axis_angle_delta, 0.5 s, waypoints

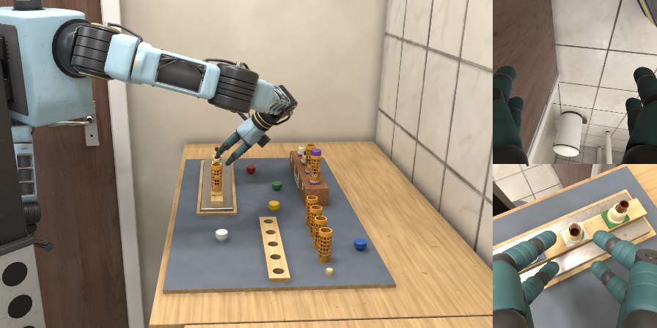R 493 -177 985, -24 64 -73, 94 35 0, 35, tips 19 -26 131, 19 26 131, -19 26 131, -19 -26 131. L 73 338 585, -11 29 -95, -68 -72 -14, 112, tips 19 66 131, 19 -66 131, -19 -66 131, -19 66 131. Base. Camera -516 -1171 1463, 69 64 -34, 68 -74 0

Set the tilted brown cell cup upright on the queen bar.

right position: -0.3 1.0 -1.6; rotation: 0.62 0.70 -0.36 0.4; gripper: 1.4; thumb: 0.0 1.3 0.0; index: 0.0 -1.2 0.0; middle: 0.0 -1.2 0.0; ring: 0.0 1.2 0.0
